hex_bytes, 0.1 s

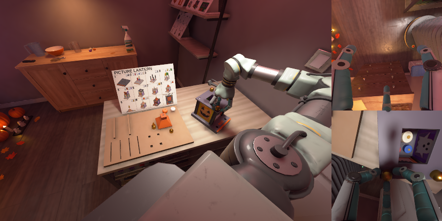R 293 467 480, 1 100 0, 98 -1 20, 32, tips 0 -24 147, 21 12 147, -21 12 147. L -568 370 -187, 0 100 0, 76 0 65, 142, tips 0 82 147, 71 -41 147, -71 -41 147. Base. Head -40 46. Camera 647, 0 72 70, 100 0 0

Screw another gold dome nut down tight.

8008008007F67FE559C7D8008108007EA7FC7FB8177F17F9800800800800800800000800800800800800800800800800800800800800800
